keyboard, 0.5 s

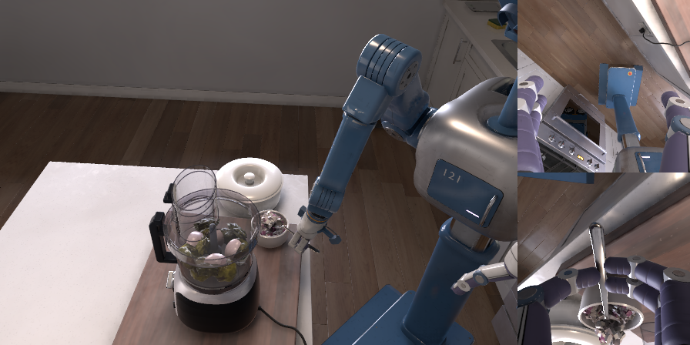R 133 898 763, -14 97 20, -65 6 -75, 3, tips 0 -12 130, 12 8 130, -12 8 131. L 347 517 303, 0 100 0, -66 0 75, 126, tips 0 75 145, 12 -74 147, -12 -74 147. Camera 988, 1 65 76, 100 -1 0

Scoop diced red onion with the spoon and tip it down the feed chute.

R> a1 f1 w1 i2 j2 x3
